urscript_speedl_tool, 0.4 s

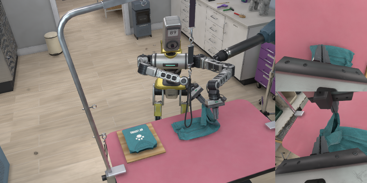R 365 1149 1465, 63 61 -48, -67 11 -73, 3. L 407 1156 1327, 7 93 -37, -97 -3 -26, 2. Base. Camera 2189, -4 57 82, 100 8 0

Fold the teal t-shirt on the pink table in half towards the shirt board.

speedl(in_tool([-0.002, 0.001, -0.003, 0.00, 0.00, 0.00]), a=5) # right
rq_move(255) # right
speedl(in_tool([0.000, 0.005, 0.000, 0.00, 0.00, -0.01]), a=5) # left
rq_move(254) # left
set_base([0.000, 0.000, 0.000])
